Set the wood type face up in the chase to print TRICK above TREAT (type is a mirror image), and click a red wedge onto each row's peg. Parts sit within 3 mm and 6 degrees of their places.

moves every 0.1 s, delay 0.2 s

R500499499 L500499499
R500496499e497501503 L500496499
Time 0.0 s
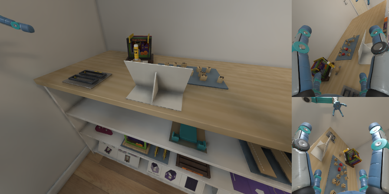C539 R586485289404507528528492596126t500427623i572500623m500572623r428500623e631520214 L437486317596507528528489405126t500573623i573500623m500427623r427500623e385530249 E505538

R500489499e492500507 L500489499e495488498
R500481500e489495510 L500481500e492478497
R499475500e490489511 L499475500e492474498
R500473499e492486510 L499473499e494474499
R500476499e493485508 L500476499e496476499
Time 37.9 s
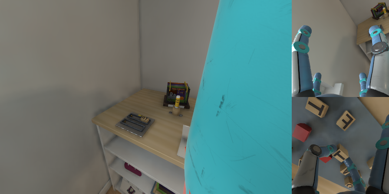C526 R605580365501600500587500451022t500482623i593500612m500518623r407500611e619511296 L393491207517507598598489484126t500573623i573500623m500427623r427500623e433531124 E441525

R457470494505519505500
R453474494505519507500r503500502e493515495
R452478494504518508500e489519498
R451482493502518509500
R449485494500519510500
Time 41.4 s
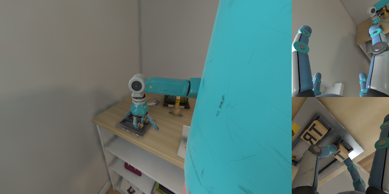C526 R492584349500600500455500411022t500482623i592500613m500518623r411500614e563530337 L393491207517507598598489484126t500573623i573500623m500427623r427500623e433531124 E441525

R502501499
hold
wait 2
Rt500502499m500497499
Rt500501500m500499500
R501498500t500499500m500501500
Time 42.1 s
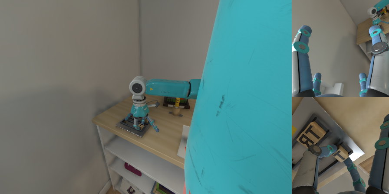C526 R492586349500600500455500411023t500481623i592500613m500518623r411500614e564531336 L393491207517507598598489484126t500573623i573500623m500427623r427500623e433531124 E441525

R501496500t500498500m500502500
R502486501t500497500m500503500
R504474502t500496500m500505500
R514468506t500496500i502500498m500505500r496500497
R526466512i503500497r494500496
R536468516i504500497r494500495
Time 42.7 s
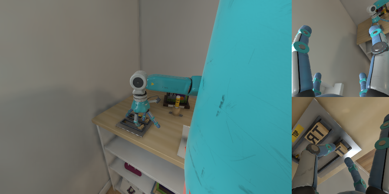C526 R494579350500600500455500411031t500477623i592500613m500522623r411500614e565529338 L393491207517507598598489484126t500573623i573500623m500427623r427500623e433531124 E441525

R541470518i505500495r496500497
R543472519i506500495
R544474520i503500497r497500497e536476495
R545476519i503500497r498500498e536478491
R547478517e535478488
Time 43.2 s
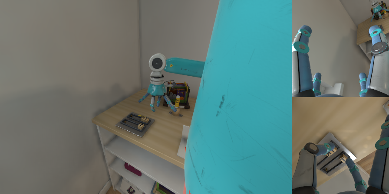C526 R514563359500600501455501411035t500476623i594500610m500525623r405500610e582516340 L393491207517507598598489484126t500573623i573500623m500427623r427500623e433531124 E441525

R549480514500500500500r498500498e535479484
R550482512501501502500e536484476
R552486507505502510500e542496457
R554489503512503517500e546508434
R556492499519504522500
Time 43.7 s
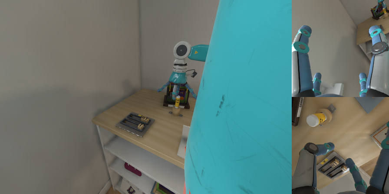C526 R540552368496600502454500411035t500476623i596500608m500525623r406500610e601505332 L393491207517507598598489484126t500573623i573500623m500427623r427500623e433531124 E441525

R556494497525504523500
R556497494528505521500
R556500491530507517500
R554502488529508511500e472534413
R553505485526508505500e456540430
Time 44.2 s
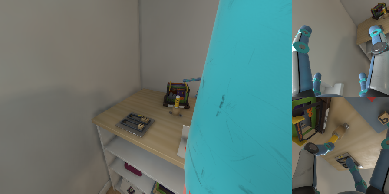C526 R569549368461582542445516418035t500476623i596500608m500525623r406500610e619513287 L393491207517507598598489484126t500573623i573500623m500427623r427500623e433531124 E441525

R550509482520509500500e460527447
R549511480514510495500
R547512477506510490500e480504470
R545514475498509488500e484504480
R542515474489508487500e491502490
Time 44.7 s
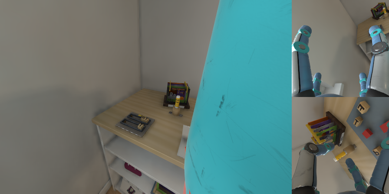C526 R598551360470559575433543440035t500476623i596500608m500525623r406500610e604526251 L393491207517507598598489484126t500573623i573500623m500427623r427500623e433531124 E441525

R540517472481508487500e499499498
R538519470474507489500e506499507
R537520470470506492500e516494514
R536520471468505496500e520493522
R534520472468504499500e522490526
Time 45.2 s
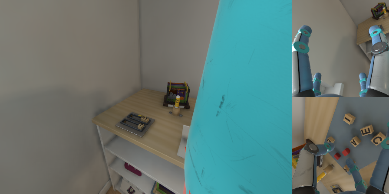C526 R620562345495583556434539436035t500476623i596500608m500525623r406500610e600527247 L393491207517507598598489484126t500573623i573500623m500427623r427500623e433531124 E441525

R529518475473503502500e521488523
R525517479479503503500
R517516485486502503500
R510514491491501503500
R504508496
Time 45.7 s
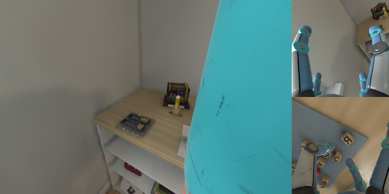C526 R637573331497599511429505429035t500476623i596500608m500525623r406500610e611522258 L393491207517507598598489484126t500573623i573500623m500427623r427500623e433531124 E441525

hold
hold
R499506500
R498513500500501499500
R498517499
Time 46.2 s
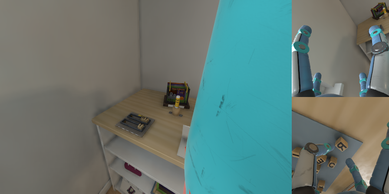C526 R638577329495600506429500429035t500476623i596500608m500525623r406500610e612521261 L393491207517507598598489484126t500573623i573500623m500427623r427500623e433531124 E441525

R499516499
R499513500
R500509501500500500500
R500505500
hold
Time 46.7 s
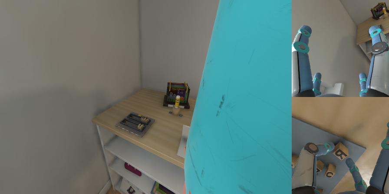C526 R638585329495600506428501430035t500476623i596500608m500525623r406500610e610524261 L393491207517507598598489484126t500573623i573500623m500427623r427500623e433531124 E441525

hold
hold
Rt500505500m500495500r498500498
hold
Rt500505500m500495500
Rt500505500m500495500
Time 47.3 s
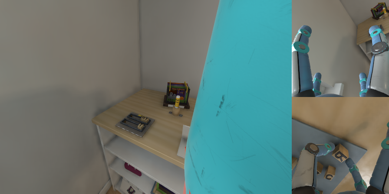C526 R638586329495600505428500430031t500478623i596500608m500523623r406500610e610524262 L393491207517507598598489484126t500573623i573500623m500427623r427500623e433531124 E441525

Rt500505500m500495500
Rm500494500
Rt500503498i499500501m500495497r498500499
Ri497500503m500495497r500500499
Ri496500503r501500501
Ri495500504m500496498r504500503e508490499
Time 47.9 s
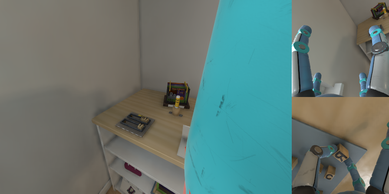C526 R638585329495600505428500430022t500482624i596500608m500518624r406500610e610524262 L393491207517507598598489484126t500573623i573500623m500427623r427500623e433531124 E441525

R501499500i495500504e515480498
Re517476498
R500495500i497500502r503500502e513481498
R498483500e507487495
R494472503504500499500e501492489
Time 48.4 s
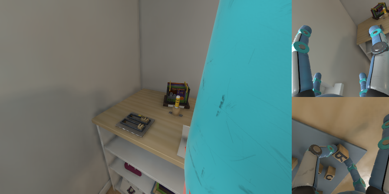C526 R638586329495600505429500430022t500482623i590500613m500518623r409500613e615517261 L393491207517507598598489484126t500573623i573500623m500427623r427500623e433531124 E441525

R484467507512499497500
R473467512520497497500
R464469516528496498500
R459471519534496501500
R457473520535495506500
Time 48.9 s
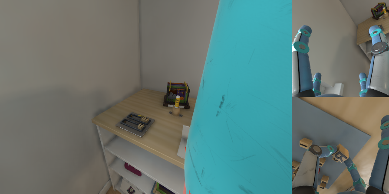C526 R631573332498598522430514430022t500482623i588500615m500518623r411500614e614514252 L393491207516507598598489484126t500573623i573500623m500427623r427500623e433531124 E441525

R456475520532494510500
R454479518526493514500e479510486
R453482516519491517500e493502494
R452484514509490518500e493512506
R449486513500488517500e492522518
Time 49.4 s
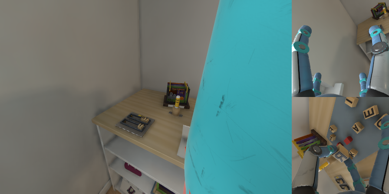C526 R607558344482569570432543441022t500482623i588500615m500518623r411500614e598521237 L393491207516507598598489484126t500573623i573500623m500427623r427500623e433531124 E441525

R447488512490488513500e505515526
R446489510482488507500
R446491509476488499500
R445492508473490492500e541489567
R444493507472492484500
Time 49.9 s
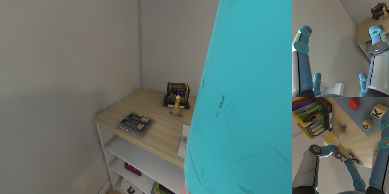C526 R578551349452565559437521426022t500482623i588500614m500518623r411500614e600527247 L393491207517507598598489484126t500573623i573500623m500427623r427500623e433531124 E441525

R443495505473494478500
R442495505477495474500
R443495504483496474500e477486617
R444496504490497479500e469474602
R445497502495498486500e466465585
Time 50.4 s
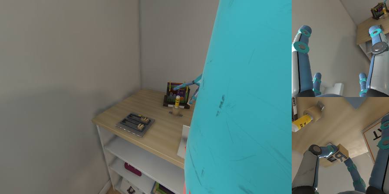C526 R548550351472595514451498413022t500482623i588500614m500518623r411500614e612522296 L393491207516507598598489484126t500573623i573500623m500427623r427500623e433531124 E441525

R446499501e464465567
R446501501500501499500e460474552
R445504501e454494537
R445508501500500501500
R446513501
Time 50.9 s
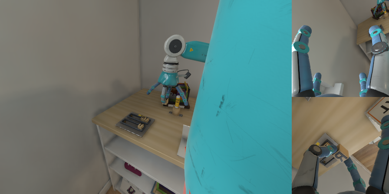C526 R519550351495600504453501412022t500482623i588500614m500518623r411500614e592506339 L393491207516507598598489484126t500573623i573500623m500427623r427500623e433531124 E441525

R450519500
R459529500
R470536500
R485538500
R496535500
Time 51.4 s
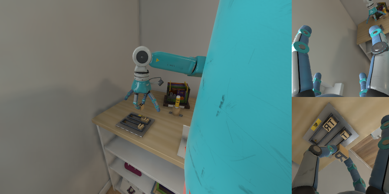C526 R492560351494600504453501412022t500482623i588500614m500518623r411500614e566516347 L393491207516507598598489484126t500573623i573500623m500427623r427500623e433531124 E441525

R501529499
R501520499
R501509499
hold
hold
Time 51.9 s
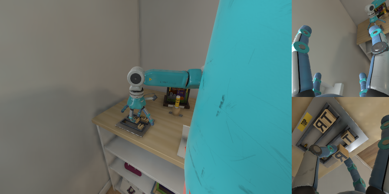C526 R487577351494600503453500412022t500482623i588500614m500518623r411500614e563523343 L393491207517507598598489484126t500573623i573500623m500427623r427500623e433531124 E441525

hold
R500499500
hold
R501502500
R502506501
R502510501499500499500
R501512500
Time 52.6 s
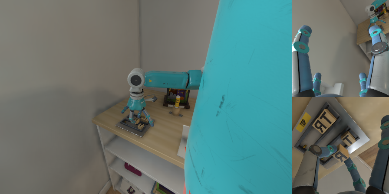C526 R487578351493600504453500412022t500482623i588500614m500518623r411500614e563523343 L393491207517507598598489484126t500573623i573500623m500427623r427500623e433531124 E441525

R500512500
R501510499
R501507499
R501504499
R502502499
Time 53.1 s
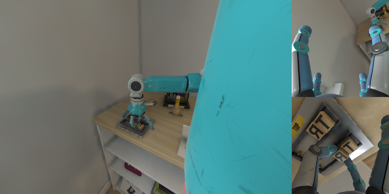C526 R488585352494600503453500412022t500482623i588500614m500518623r411500614e562525341 L393491207517507598598489484126t500573623i573500623m500427623r427500623e433531124 E441525

hold
hold
hold
Rt500502499m500498499
R500499500t500501500m500499500
Rt500499500m500501500
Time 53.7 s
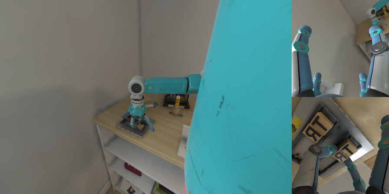C526 R488586351494600503453500412022t500482623i588500614m500518623r411500614e562526341 L393491207517507598598489484126t500573623i573500623m500427623r427500623e433531124 E441525

R500497500t500497500m500502500
R501486500t500496500m500504500
R504474501500500502500t500495500i501500499m500505500r499500499
R513466505500499506500i504500497r496500497
R525465509500499511500i506500496r494500496
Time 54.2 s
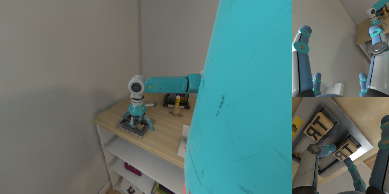C526 R488584351494600503453500412027t500479623i588500614m500520623r411500614e563525341 L393491207517507598598489484126t500573623i573500623m500427623r427500623e433531124 E441525

R536466512501499516500r495500496e559476490
R542469514502498520500i504500497r496500497
R544471515505498523500i502500498
R545473514507499524500r497500497
R547476513510499522500i501500499r498500498
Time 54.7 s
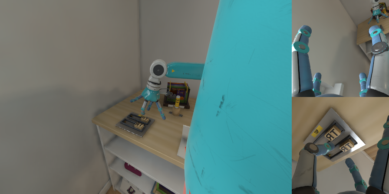C526 R502567357472596504456490411035t500475623i595500610m500524623r406500611e587514339 L393491207517507598598489484126t500573623i573500623m500427623r427500623e433531124 E441525

R549479513513500521500i503500498
R551483512516502518500r498500498
R552485510518504515500i502500498
R553488508519505510500e519504436
R554491507519505505500e507516436
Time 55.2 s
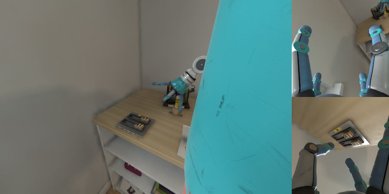C526 R526554365437575521460492409035t500475623i596500609m500524623r405500610e616506310 L393491207517507598598489484126t500573623i573500623m500427623r427500623e433531124 E441525

R553494504518506500500e495527438
R552496502517506495500e486531445
R552498502514507490500e482527456
R552501501510507487500e481523467
R552504499505506483500e485517477
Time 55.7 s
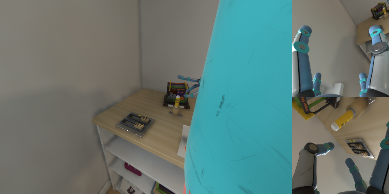C526 R555548370436558551451521415035t500475623i596500608m500524623r405500610e619514278 L393491207517507598598489484126t500573623i573500623m500427623r427500623e433531124 E441525

R552506498501506481500e491510487
R552508497496506479500e498502496
R551510495491505478500e501499504
R550513494486503479500e507493511
R548516493482502481500e508493518
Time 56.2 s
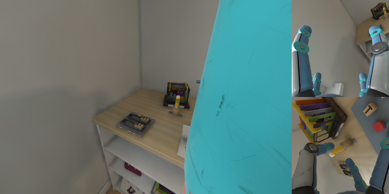C526 R584551370463570561453543423035t500475623i596500608m500524623r405500610e613521266 L393491207517507598598489484126t500573623i573500623m500427623r427500623e433531124 E441525

R547519491478501483500e511489523
R545521490476500486500
R544523489476500489500
R542523490478499493500
R537521491481499496500
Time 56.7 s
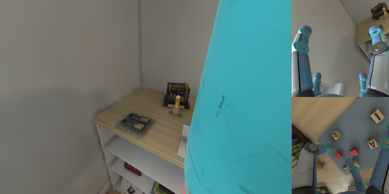C526 R611561365493594533464528411035t500475623i596500608m500524623r405500610e618516276 L393491207517507598598489484126t500573623i573500623m500427623r427500623e433531124 E441525

R530519492485499498500
R520518495491499499500
R511515497495500500500
R504508499
R501502500
